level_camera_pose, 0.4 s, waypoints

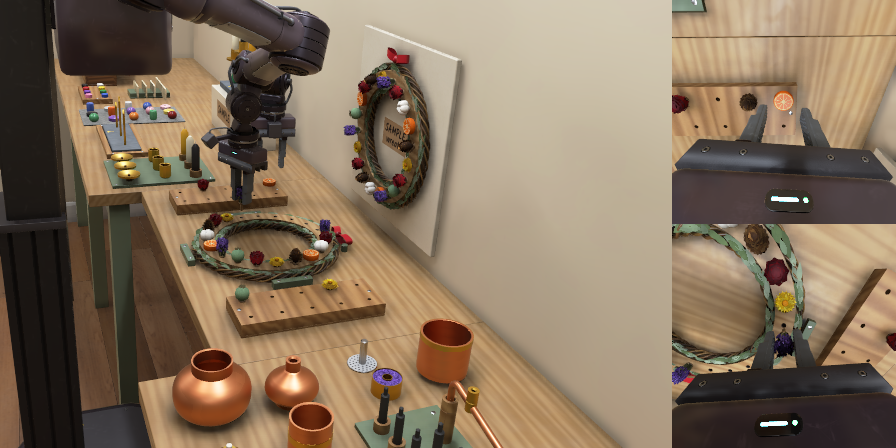R -168 589 1476, 0 100 0, -75 0 66, 24. L -123 578 1686, 0 100 0, 95 0 30, 44. Base. Camera 664, 3 40 92, 100 -7 0
R458647619500600500425500566024 L469644671500600500595500530044 B500500500

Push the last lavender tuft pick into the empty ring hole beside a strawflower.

R458649619500600500424500565000 L469644671500600500596500529044
